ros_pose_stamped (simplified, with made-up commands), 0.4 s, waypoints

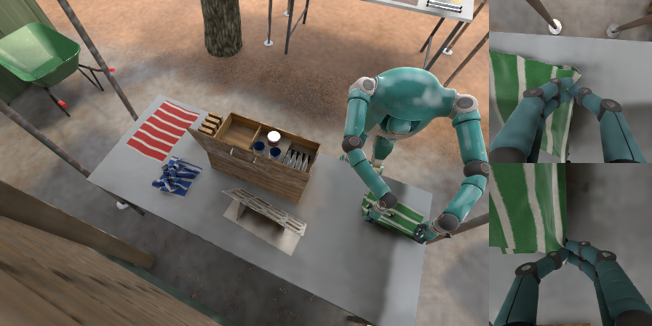R 622 -53 65, 1 0 -100, 99 -15 1, 0, tips 0 -10 144, 12 1 146, -12 2 146. L 653 187 62, 1 -1 -100, 99 -15 1, 0, tips 0 7 145, 12 -4 146, -12 -4 146. Base. Camera 1183 -512 1382, -46 -17 -87, -29 96 -3
right_pose: {position: {x: 0.6221, y: -0.0530, z: 0.0645}, orientation: {x: 0.759, y: 0.651, z: 0.003, w: 0.002}}
right_gripper: {position: 0.0000}
right_thumb: {thumb_x: 0.0000, thumb_y: -0.0103, thumb_z: 0.1442}
right_index: {index_x: 0.0115, index_y: 0.0014, index_z: 0.1458}
right_middle: {middle_x: -0.0115, middle_y: 0.0018, middle_z: 0.1460}
left_pose: {position: {x: 0.6535, y: 0.1873, z: 0.0619}, orientation: {x: 0.759, y: 0.651, z: 0.002, w: 0.005}}
left_gripper: {position: 0.0000}
left_thumb: {thumb_x: 0.0000, thumb_y: 0.0073, thumb_z: 0.1453}
left_index: {index_x: 0.0115, index_y: -0.0038, index_z: 0.1463}
left_middle: {middle_x: -0.0115, middle_y: -0.0040, middle_z: 0.1456}
base: {forward: 0.0000, left: 0.0000, turn_left: 0.000}

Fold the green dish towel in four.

right_pose: {position: {x: 0.6215, y: -0.0528, z: 0.0669}, orientation: {x: 0.759, y: 0.651, z: 0.002, w: 0.002}}
right_thumb: {thumb_x: 0.0000, thumb_y: 0.0022, thumb_z: 0.1384}
right_index: {index_x: 0.0115, index_y: -0.0089, index_z: 0.1410}
right_middle: {middle_x: -0.0115, middle_y: -0.0087, middle_z: 0.1407}
left_pose: {position: {x: 0.6536, y: 0.1882, z: 0.0651}, orientation: {x: 0.759, y: 0.651, z: 0.001, w: 0.004}}
left_thumb: {thumb_x: 0.0000, thumb_y: -0.0090, thumb_z: 0.1375}
left_index: {index_x: 0.0115, index_y: 0.0079, index_z: 0.1409}
left_middle: {middle_x: -0.0115, middle_y: 0.0059, middle_z: 0.1409}
